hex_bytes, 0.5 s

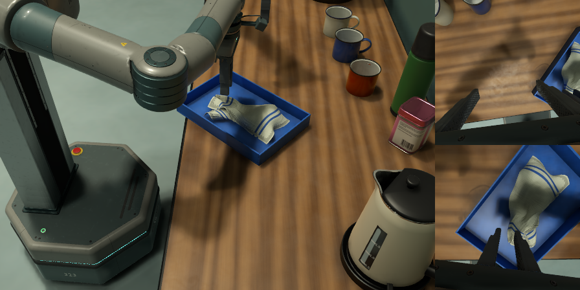R 20 755 989, 0 100 0, -21 0 -98, 30. L 133 628 1198, 0 100 0, -8 0 -100, 128. Camera 1624, 0 70 71, 100 0 0

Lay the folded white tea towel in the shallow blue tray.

7FB803871800800800C4F8007FF800800800800000
